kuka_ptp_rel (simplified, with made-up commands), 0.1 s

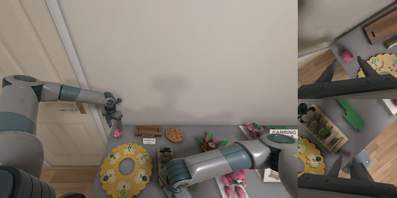R joints 73 10 -112 129 -119 82 -25, 317 10 68, 0 0 -100, -50 -87 0, 42. L joints 93 64 -124 100 -94 60 -143, 537 471 85, 0 0 -100, 1 -100 0, 80. Torso joints 828. Base. Camera 137 37 748, 74 32 -60, 39 -92 0

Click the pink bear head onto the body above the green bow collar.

R: PTP_REL {A1 -0.10, A2 0.02, A3 -0.10, A4 -0.07, A5 -0.14, A6 -0.07, A7 -0.03}
L: PTP_REL {A1 -0.17, A2 0.00, A3 0.23, A4 -0.03, A5 -0.04, A6 0.10, A7 0.00}
